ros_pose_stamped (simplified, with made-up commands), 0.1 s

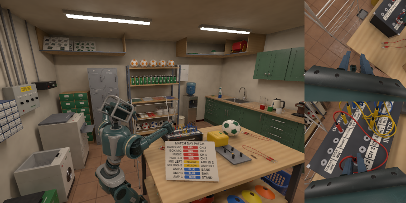R 708 -111 133, 67 3 -74, 3 -100 -1, 12. L 398 205 316, 44 -4 -90, -9 -100 0, 30. Base. Camera -487 -903 862, 71 67 -23, 68 -73 -1
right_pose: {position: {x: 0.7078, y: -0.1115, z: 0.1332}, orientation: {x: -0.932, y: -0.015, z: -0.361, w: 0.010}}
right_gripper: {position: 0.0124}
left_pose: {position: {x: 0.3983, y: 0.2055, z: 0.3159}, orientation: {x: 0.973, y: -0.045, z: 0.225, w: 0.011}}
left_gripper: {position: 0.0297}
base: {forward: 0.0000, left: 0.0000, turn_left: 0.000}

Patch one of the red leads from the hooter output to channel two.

right_pose: {position: {x: 0.7090, y: -0.1125, z: 0.1204}, orientation: {x: -0.935, y: -0.015, z: -0.353, w: 0.010}}
right_gripper: {position: 0.0010}
left_pose: {position: {x: 0.4027, y: 0.2050, z: 0.3148}, orientation: {x: 0.974, y: -0.045, z: 0.223, w: 0.011}}
